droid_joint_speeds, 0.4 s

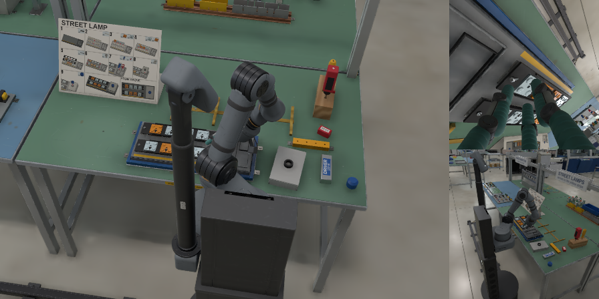R joints -49 82 20 135 21 66 -169, 379 164 96, -1 63 -77, -100 4 5, 30. Torso joints 686. Base. Camera -782 -2 1453, 65 7 -76, 14 -99 3

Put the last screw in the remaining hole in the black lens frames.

[-0.92, 0.70, 0.07, -0.51, -0.24, 0.03, -0.19, 0.77, 0.001, 0.000, 0.000, 0.000]
